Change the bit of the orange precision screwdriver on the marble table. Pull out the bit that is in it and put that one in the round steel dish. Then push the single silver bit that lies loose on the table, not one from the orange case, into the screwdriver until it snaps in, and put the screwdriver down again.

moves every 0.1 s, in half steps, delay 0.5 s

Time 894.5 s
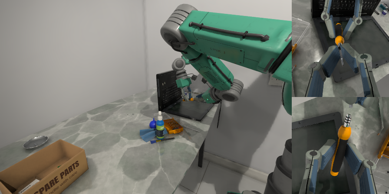C517 R564569451526593475412512454016e627482466 L571563436468542585573454550005e531481370

R502496498
L500500502500502500500
L498498502492506494500
L496496502484510490500
L496494502476514484500
L496494502472518482500
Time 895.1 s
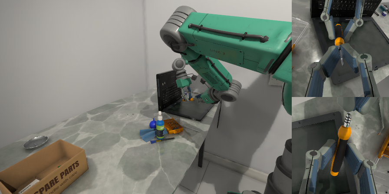C517 R564569452526593475412512454016e627482466 L570564437468542585572453550005e531482370

L494492504472518480500
L494492504474516480500
L496494504484510488500
L498496504494506496500
hold
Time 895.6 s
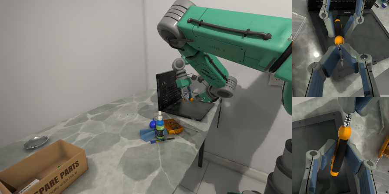C517 R564569452526593475412512455016e627482466 L570564437477553582573453550005e528477365

L498498502500500500500
hold
hold
L500498500
L502498498502498502500
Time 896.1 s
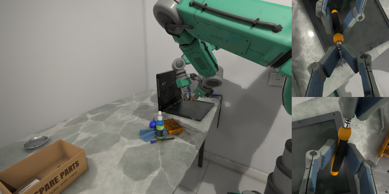C517 R564569452526593475412512455016e627482466 L569563438494568573573453550005e525469357

L504498494508494506500
L508496488516490510500
L512496484520486514500
L512496482524484518500e512540536
L514498482526484520500
L514498482526484518500
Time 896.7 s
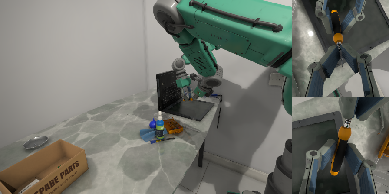C517 R564569452526593475412512455016e627482466 L569563438494568573573453550005e525469357

L510496488518490512500
hold
hold
hold
L498496502498498498500
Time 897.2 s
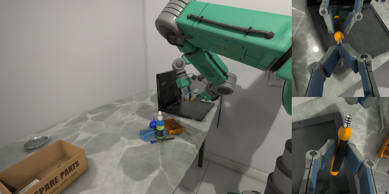C517 R564569452526593475412512454016e627482466 L571563435477553582573453550005e527477364

L494496508494496494500
L490494512492494494500
L490496512492494494500
L492498510
L496500508498500498500
